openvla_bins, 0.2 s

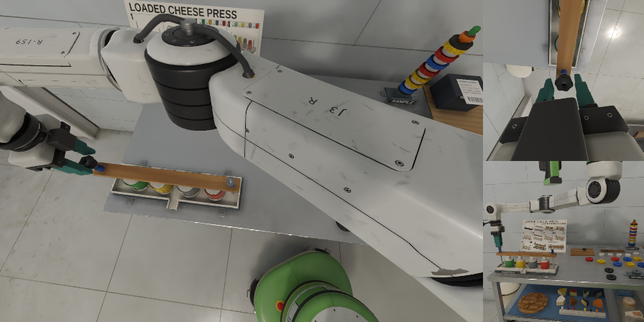R -379 0 429, 0 36 93, 17 92 -36, 43. Base. Head -24 69. Camera 583, 0 -36 -93

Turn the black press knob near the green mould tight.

128 128 128 128 96 46 115 128 128 128 128 128
